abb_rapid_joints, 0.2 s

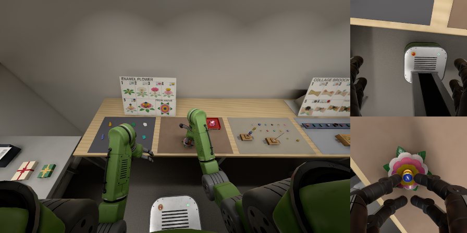R joints -9 0 23 94 106 164 145, 464 -135 42, 0 0 -100, 87 -49 0, 17, tips 18 -17 146, 18 16 146, -18 10 144, -18 -10 144. L joints -3 -56 83 87 116 152 -150, 344 182 103, 0 0 -100, 0 -100 0, 126, tips 18 74 147, 18 -74 147, -18 -74 147, -18 74 147. Torso joints 766. Base. Camera 108 -5 745, 63 -4 -78, -6 -100 0
T_ROB_R: MoveAbsJ [-9.3,0.4,23.2,94.4,105.8,164.0,144.7], vmax, fine, tool0;
T_ROB_R: g_MoveTo 16.8;
T_ROB_R: Set_thumb [18.3,-17.2,146.5];
T_ROB_R: Set_index [18.4,15.6,146.1];
T_ROB_R: Set_middle [-18.4,10.0,144.1];
T_ROB_R: Set_ring [-18.4,-9.7,144.0];
T_ROB_L: MoveAbsJ [-3.4,-55.6,82.7,87.3,116.3,152.2,-150.2], vmax, fine, tool0;
T_ROB_L: g_MoveTo 126.1;
T_ROB_L: Set_thumb [18.4,74.0,146.6];
T_ROB_L: Set_index [18.4,-74.1,146.5];
T_ROB_L: Set_middle [-18.4,-74.1,146.5];
T_ROB_L: Set_ring [-18.4,74.1,146.5];
Set_torso [766.0];
Set_base [0.0,0.0,0.0];

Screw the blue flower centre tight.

T_ROB_R: MoveAbsJ [-9.4,0.4,23.4,94.3,105.7,164.0,144.4], vmax, fine, tool0;
T_ROB_R: g_MoveTo 19.9;
T_ROB_R: Set_thumb [18.3,-18.5,146.4];
T_ROB_R: Set_index [18.4,17.3,146.1];
T_ROB_R: Set_middle [-18.4,15.0,145.1];
T_ROB_R: Set_ring [-18.4,-14.7,145.0];
